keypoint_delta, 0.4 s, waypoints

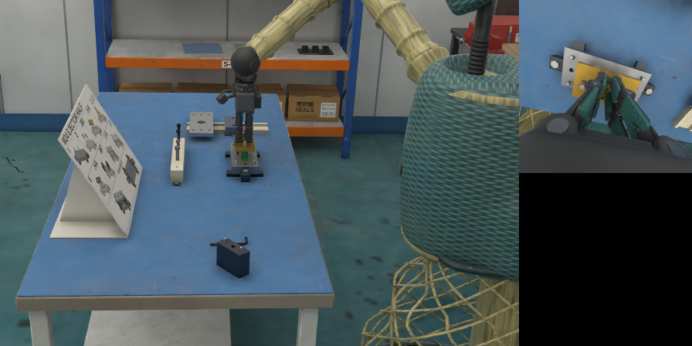R -20 824 2068, 0 100 1, -7 -1 100, 10. Base. Camera 922, 1 42 91, 100 -3 0

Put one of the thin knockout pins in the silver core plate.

R501500500499500488497500513 B500500500
